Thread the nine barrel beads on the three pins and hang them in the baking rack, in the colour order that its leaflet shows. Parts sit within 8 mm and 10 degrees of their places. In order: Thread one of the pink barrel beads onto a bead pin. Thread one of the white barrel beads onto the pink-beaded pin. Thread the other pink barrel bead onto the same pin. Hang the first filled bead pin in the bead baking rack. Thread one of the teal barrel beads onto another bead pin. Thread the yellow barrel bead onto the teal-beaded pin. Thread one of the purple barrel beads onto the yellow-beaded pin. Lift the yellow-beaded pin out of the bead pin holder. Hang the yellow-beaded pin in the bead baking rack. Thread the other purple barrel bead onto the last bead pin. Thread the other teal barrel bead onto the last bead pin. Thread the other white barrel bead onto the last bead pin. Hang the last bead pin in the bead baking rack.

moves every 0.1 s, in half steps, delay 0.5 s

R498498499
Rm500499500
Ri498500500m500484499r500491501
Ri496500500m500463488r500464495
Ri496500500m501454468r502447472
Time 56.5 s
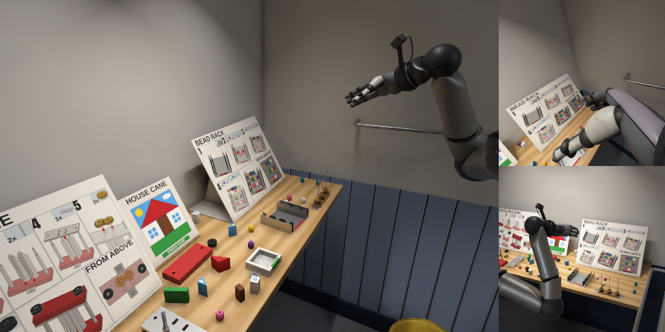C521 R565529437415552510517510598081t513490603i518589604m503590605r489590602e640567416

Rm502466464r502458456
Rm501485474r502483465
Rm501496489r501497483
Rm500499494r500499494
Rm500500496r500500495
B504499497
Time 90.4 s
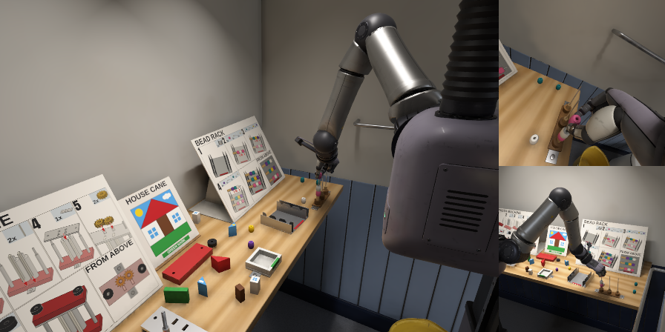C521 R560601480478593529575497566006t513525604i514549605m506538553r492536547e574492434

hold
R498498499
hold
Rt501506499i501495499
R500500497t501500500i500499500
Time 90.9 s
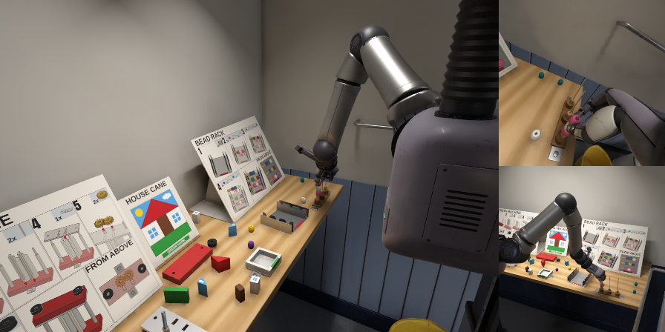C521 R560607480477593529575497566006t513525604i514549605m506538553r492536547e573497439

Rt500498500i500501500
R500498497t500497500i500502500
Rt500497500i500504500
Rt499493500i499510500m500500502r500499502
R501502496506500505500t499494500i499510500m500499506r500499504
R504512493515502513500t499497500m500498506r500498505
R506520490527504520500m500499506r500499505
R506524490532506527500m499500504r500499504
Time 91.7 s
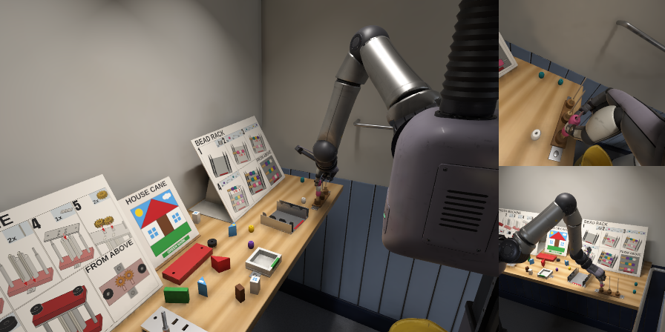C521 R560607480477593529575497566009t514522604i514551606m506538553r492536547e573498439

R505524488535506530500r500500503
R503524487535506530500
R503524487535506530500m500500501
R504526485535506530500
R506526487535506530500
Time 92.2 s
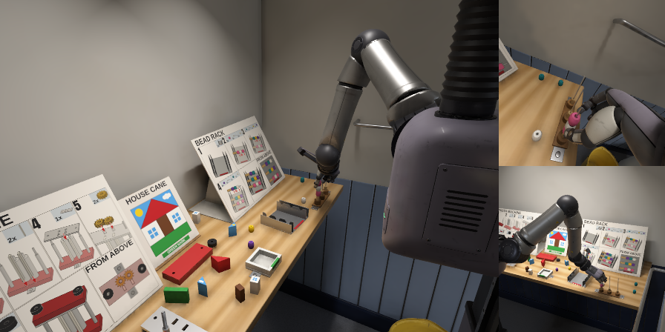C521 R560608480473589536575497566020t513516604i513561606m506536559r492534552e575500441

R505526488535506530500e538596527
R505526488535506530500
R505524491535506530500
R504524495531506526500
R499530502521504518500
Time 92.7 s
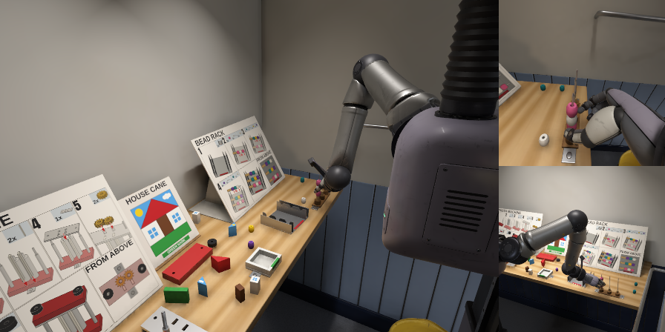C521 R560613478458570557579497561020t513517604i513562606m505536562r492534555e580515449

R496530505512502510500
R495520503506500505500
hold
R498502499
hold
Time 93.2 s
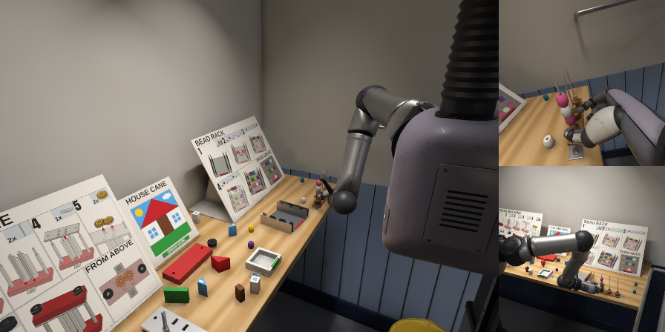C521 R561618477449544574582499557020t513517604i513562606m505536562r492534555e586535453

hold
R497500503t500504500i500495500
R495502506t500505500i500494500
Ri500493499
Rt500504500i500493499
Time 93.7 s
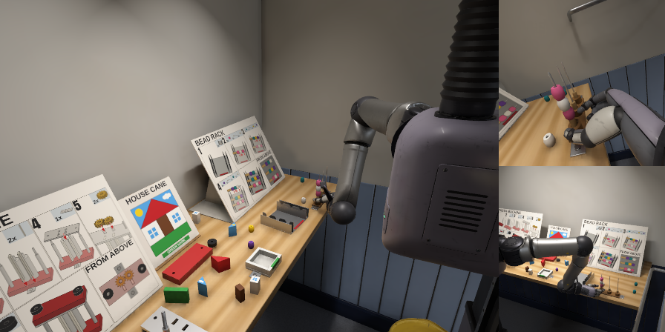C521 R560622478448537577583500556020t513517604i513562606m505536562r492534555e583541454

Rt500504500
R498498499t500504500i500496500
Rt500504500i500497500
Rt500504500i500497500
Rt500504500i501496500
Rt500504500
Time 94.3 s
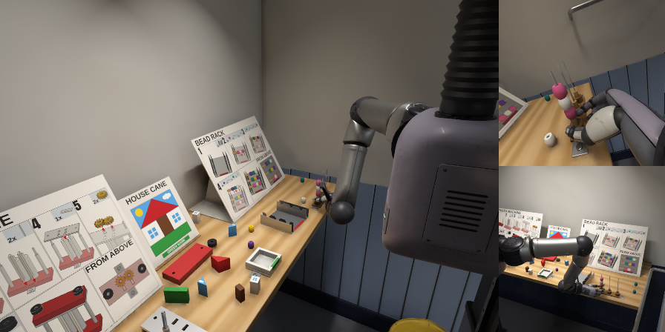C521 R560622479448537577583500556012t513521604i513555605m505536562r492534555e582541454

Rt500501500i500499500
Rt500504499i500496499
Rt500508497i501492497m500500498r500500498
Rt501511496i502489496m500500497
R498490499r500500497
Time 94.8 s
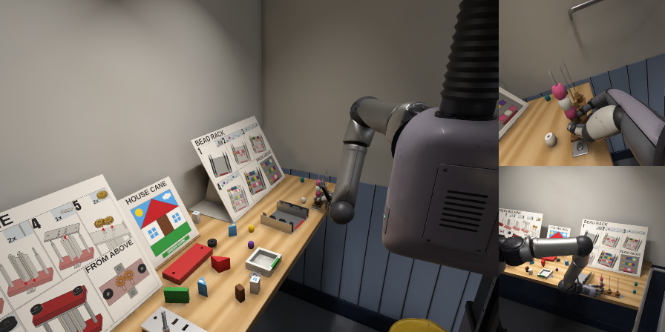C521 R560622479448537577583500557003t513527605i513549605m505536562r492534555e582541454

R498474499t501511496m500500497
R497456495497502500500t501511497r500500498
R492440488494504500500i501489496m500500497r500500498
R487442481487508502500r500500498
R481458476476514503500
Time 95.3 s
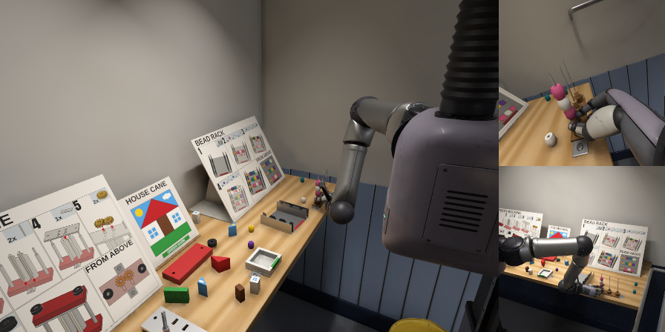C521 R560622479448537577583500557000t513529604i514547605m505536560r492534554e582541454

R475478474468520504500m500500498r500501498
R471490470462524505500
R467494467459524505500
R466494466459524505500m500501498r500501499
R466494463458524506500
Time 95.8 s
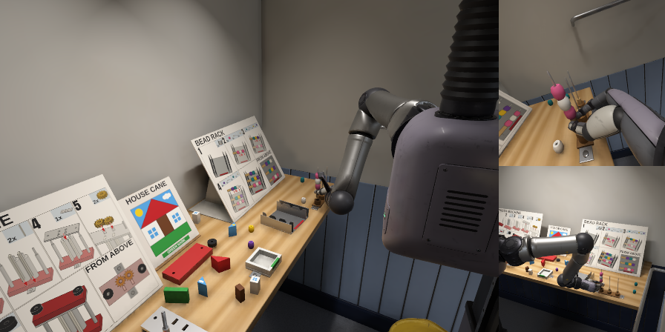C521 R559614478449540576584502555000t513529604i513547605m505536556r492534550e589535453

R466494463459524505500
R466494466459524505500
R466494466459524505500
R466494466458524506500
R467494467458524506500
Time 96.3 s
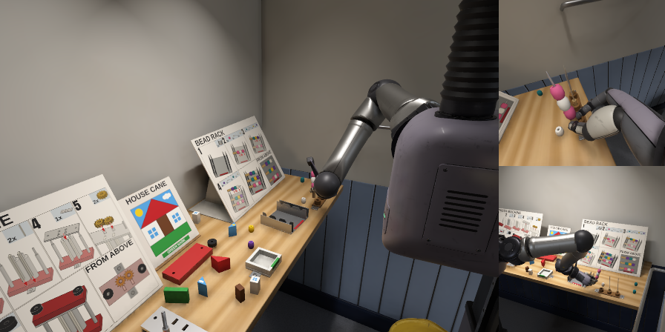C521 R553612472459558571591517538000t513529604i513547605m505537554r492535548e593530452

R471496470458524506500
R472496471459524505500
R475498474459524505500
R475498477459524505500
R477498478461524506500
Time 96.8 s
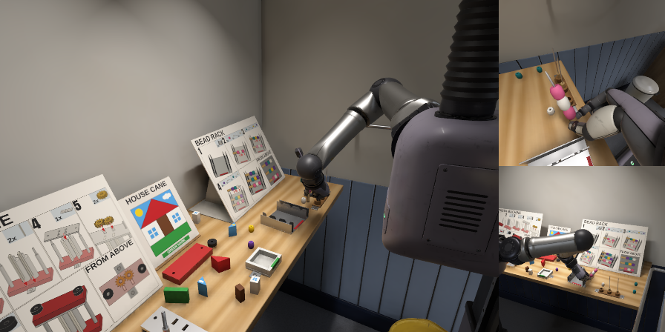C521 R547611464468576557595529514001t513529604i513547605m505538553r492536548e593529452

R478498479459524508500
R477500475458524506500
R469502469458524506500
R463506461459524505500
R457508455459526505500
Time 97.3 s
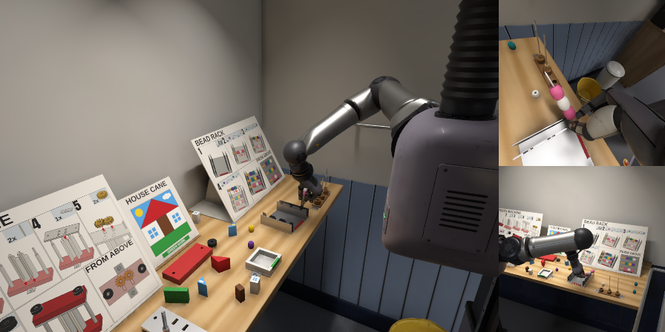C521 R542611458474589537594533488001t513529604i513547605m505538553r492536548e592528452

R459512455459526505500
R464514459459524505500
R472512468466520506500
hold
R492502491
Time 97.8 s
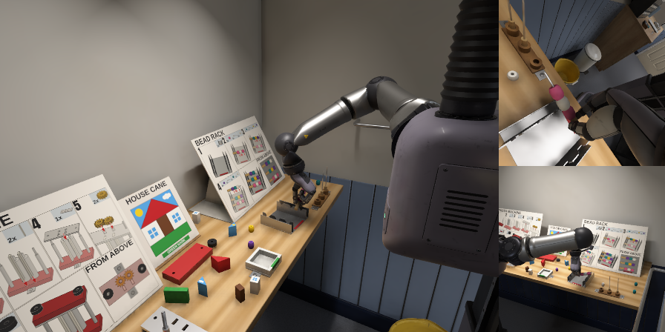C521 R536612452474596514588529462001t513529604i513547605m505538553r492536548e589528452

hold
hold
hold
R503508500495502503500
R506518502492504506500
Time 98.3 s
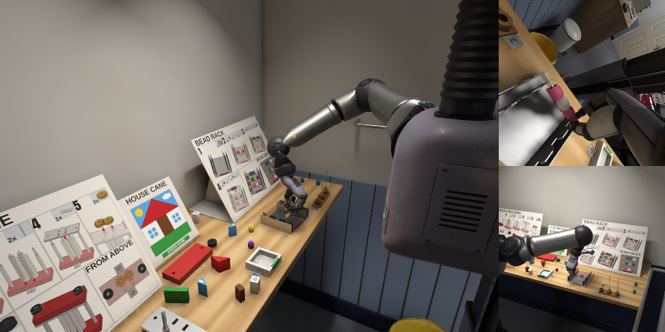C521 R529615444472596495580520443001t513529604i513547605m505538553r492536548e583529453

R506524502
R504524501
R501520498
R500516497t503511496i502490496r500501499
R500510497
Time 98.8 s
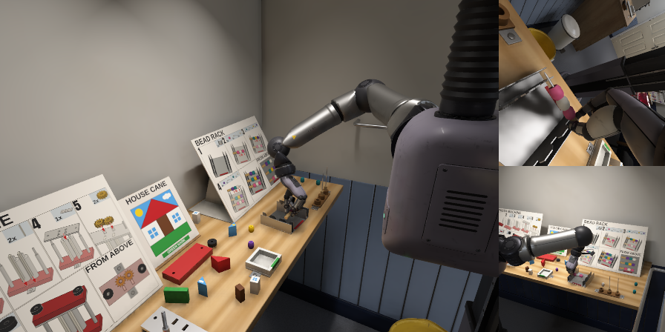C521 R529616444471595492579519441001t513529604i513547605m505538553r492536548e583530453

hold
hold
hold
R498500499t501508498i501492497
Rt500503499i500497499
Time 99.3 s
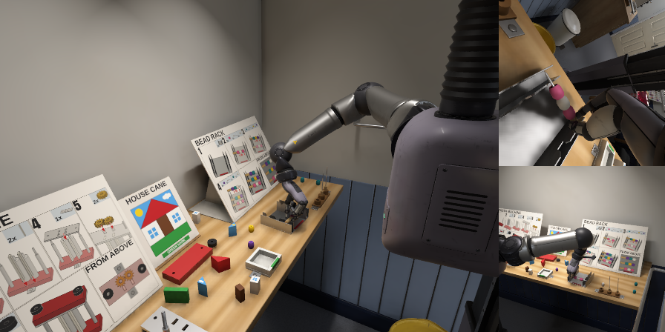C521 R529620444469594490578519440000t514529604i514547605m505538553r492536547e583532453

Rt500499500i500501500
Rt500498500i500502500
Rt500497500i500503500
R501494498i500503500
R501472498m500500501r500500501
R501446498i500502500m500500502r500499504
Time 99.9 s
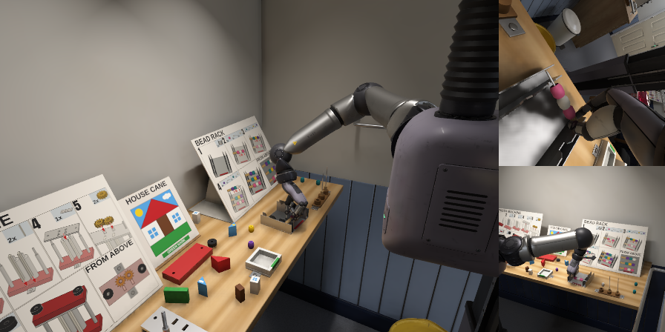C521 R529621444469595490578519440001t514529604i514548605m505538553r492537547e582532453

R500426497t499499500i499502500m500499506r500497505
R500422497m500499504r500498506
R500444497m500500502
R500470497m500500502r500500503
R500490497498500499500
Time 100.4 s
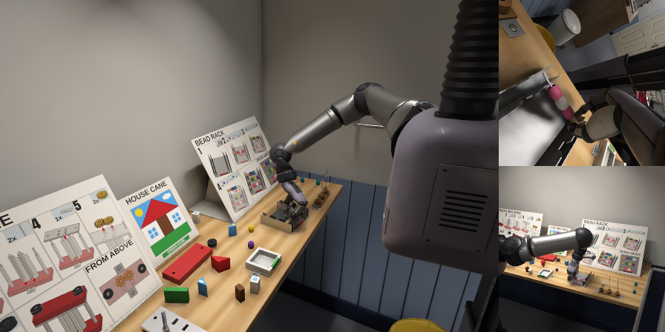C521 R529620444469595490578519440007t514526604i514552605m505538553r492537547e583532453

R498496499
Rm500500502
hold
R505496510503498500500t500491500i500508500m500500502
R515490529505494497500t500489500i500511500
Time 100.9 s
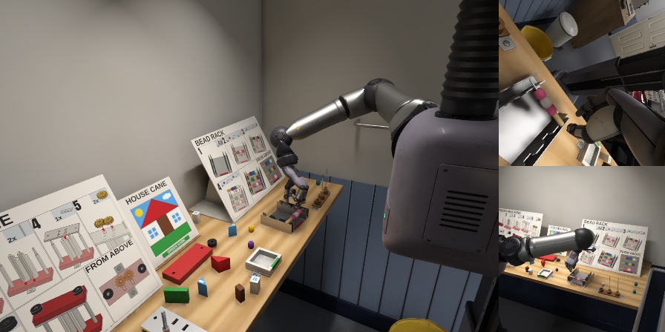C521 R529607444469594490578520440008t513525604i513554605m505537558r492534554e589529453

R526484556511490493500i500509500
R537480583513486490500
R540480602516482490500
R536484612519478487500
R531490615523476485500
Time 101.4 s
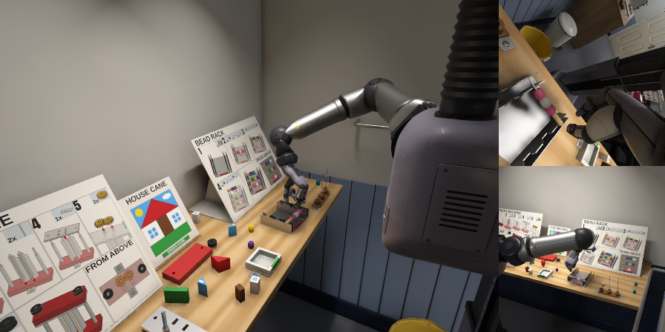C521 R529607444469595490578519440008t513524604i513554605m505536561r492534555e589529453

R526496618524474484500
R520502622524474484500
R520506625524474484500
R520508625526474485500
R523510624526474485500
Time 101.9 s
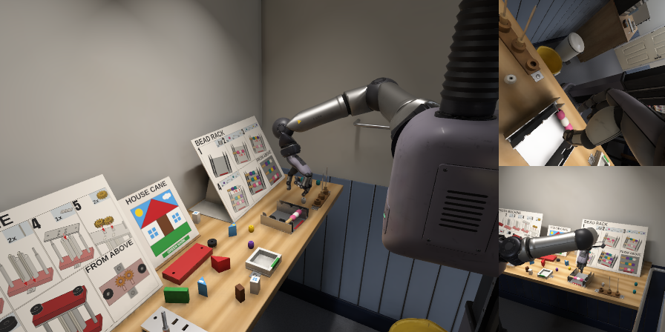C521 R536604462475597496584520450024t513514604i513565605m505536562r492534555e591529452

R531510621526472485500
R540512617526472485500
R556514607526472485500
R576516593526474485500
R590520573526474485500
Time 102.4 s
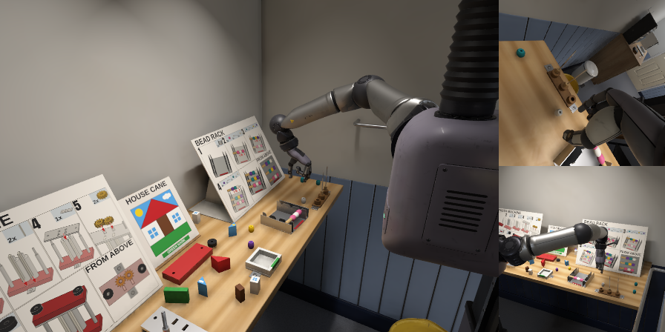C521 R542605488486599508594516469024t513514604i513565605m505536562r492534555e581527452

R601528551526474485500
R591538532522476487500
R571548518517480489500
R543542508512486492500
R521528502
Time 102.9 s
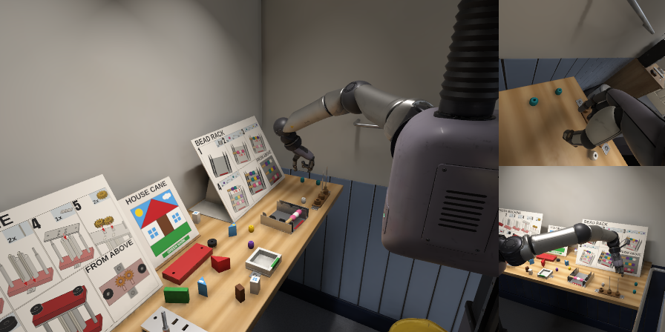C521 R550607510492597521599510488024t513514604i513565605m505536562r492534555e575531453

hold
hold
hold
hold
R500524506t500505500i500495500
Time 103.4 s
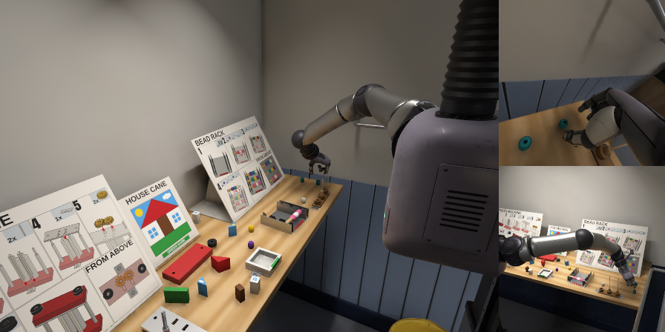C521 R568615520497593535600501506024t513514604i513565605m505536562r492534555e584533453

R501546511
R500554513t500505500i500495500
R499544510t500504500i500495500
R499526504t500504500i500495500
Rt500504500i500495500
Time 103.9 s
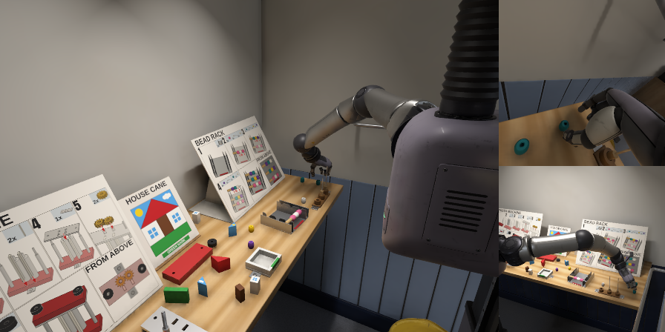C521 R569617520497593537600500508024t513514604i513565605m505536562r492534555e584534453

Rt500504500i500495500
Rt500504500i500495500
Rt499504500i500494500
Rt500504500i501494500
Rt500502499i500497499
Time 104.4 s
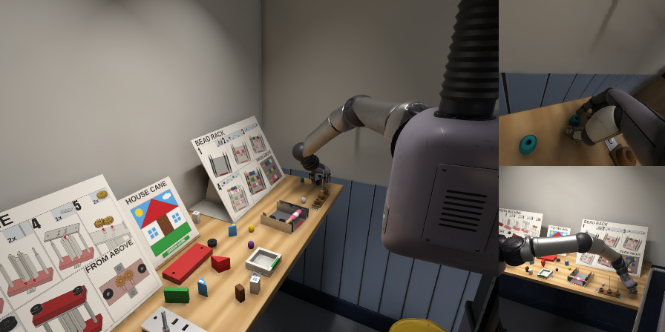C521 R569626523498593536600500508014t513521604i513557605m505536562r492534555e577540453

Rt501507498i501493497m500500499r500500499
Rt501511497i502490496m500500497r500500497
Rt501512496i502490496
R500498497t501513496i502489496m500500497r500500498
Rm500500497r500500498e490496499
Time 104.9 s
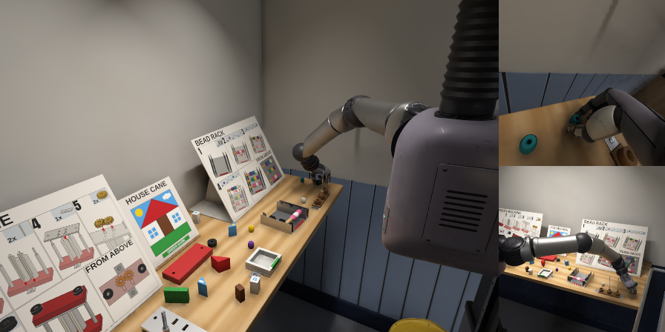C521 R569626523497593537600500508007t513525605i513551606m505536562r492534555e577540453

Rt501511497r500500498e480490499
Rm500500497r500500498e473486498
Re473486495
Rm500500498r500501498
hold
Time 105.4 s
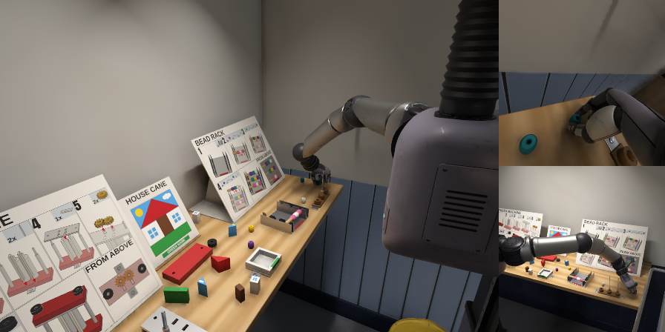C521 R569626523497593536600500508005t513526604i514550605m505536558r492534552e577541453

Rm500501498r500501498
hold
hold
R500474497e504480498
R500448497e511458499
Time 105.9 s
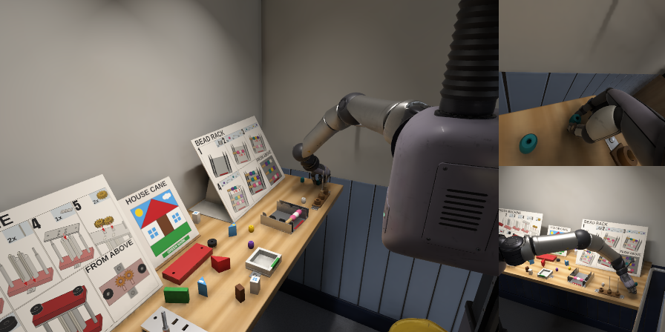C521 R569627523497593537600500508005t513526604i514550605m506537555r492535549e573538453

R491416495502500501500e525436498
R486396488
R483392465
R484398439
R490410413
R493424397e547414469
